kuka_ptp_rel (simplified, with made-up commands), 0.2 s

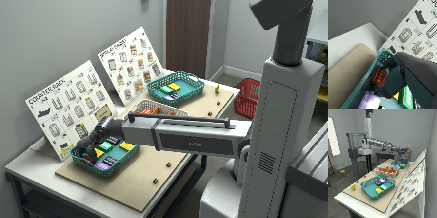R joints -16 77 109 -7 -42 12, 705 189 32, -2 0 -100, 99 14 -2, 27, tips 15 14 122, 15 80 123, 7 32 79, -8 30 72, -16 30 62. Torso joints 704. Base. Camera -341 934 1139, 53 -63 -56, -76 -65 1

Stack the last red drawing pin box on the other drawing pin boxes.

GRIP(11.9)
SET_middle({middle_x 0.0, middle_y -1.1, middle_z -2.6})
SET_ring({ring_x 0.1, ring_y -0.6, ring_z -2.2})
SET_little({little_x -0.8, little_y -0.1, little_z -1.5})
